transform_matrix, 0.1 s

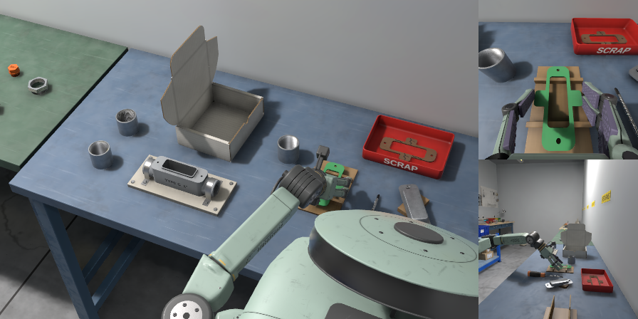R 673 283 34, 73 1 -68, 2 -100 1, 81. Base. Camera -361 -51 1249, 60 33 -72, 44 -90 -5
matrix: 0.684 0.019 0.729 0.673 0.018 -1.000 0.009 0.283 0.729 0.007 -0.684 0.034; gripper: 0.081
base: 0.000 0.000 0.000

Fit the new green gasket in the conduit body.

matrix: 0.684 0.019 0.730 0.673 0.018 -1.000 0.010 0.283 0.730 0.006 -0.684 0.046; gripper: 0.074
